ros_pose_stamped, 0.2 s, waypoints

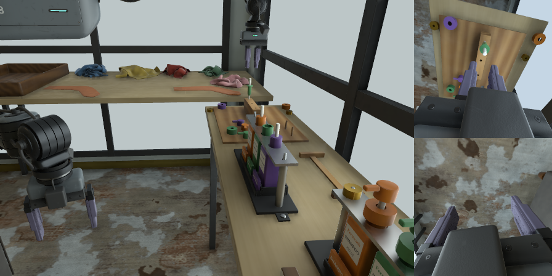R 390 24 750, 0 0 -100, 0 -100 0, 94. L -25 694 994, 0 -1 -100, 29 96 -1, 24. Base. Camera 938 128 1163, -85 34 -40, 37 93 1
right_pose: {position: {x: 0.3904, y: 0.0243, z: 0.7502}, orientation: {x: -1.000, y: 0.000, z: 0.000, w: 0.001}}
right_gripper: {position: 0.0940}
left_pose: {position: {x: -0.0250, y: 0.6942, z: 0.9938}, orientation: {x: 0.148, y: 0.989, z: -0.003, w: 0.002}}
left_gripper: {position: 0.0235}
base: {forward: 0.0000, left: 0.0000, turn_left: 0.000}

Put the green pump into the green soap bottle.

right_pose: {position: {x: 0.3910, y: 0.0238, z: 0.7507}, orientation: {x: -1.000, y: 0.000, z: 0.000, w: 0.000}}
left_pose: {position: {x: -0.0354, y: 0.6983, z: 0.9738}, orientation: {x: 0.148, y: 0.989, z: -0.001, w: 0.000}}
base: {forward: 0.0001, left: -0.0001, turn_left: 0.000}
